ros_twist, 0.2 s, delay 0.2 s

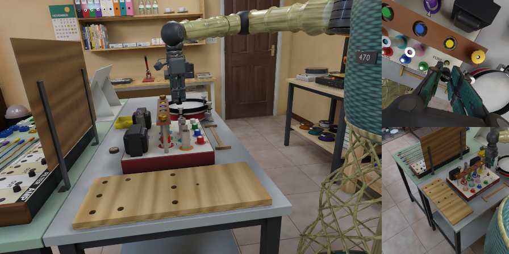R 630 -388 169, -1 0 -100, 16 -99 0, 21. Base. Camera 658 527 361, -7 -94 -33, -99 10 -6

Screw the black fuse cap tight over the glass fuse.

twist: {linear: {x: -0.003, y: -0.001, z: -0.061}, angular: {x: 0.00, y: -0.01, z: 0.02}}
gripper: {position: 0.011}
cmd_vel: {linear: {x: 0.000, y: 0.000}, angular: {z: 0.00}}
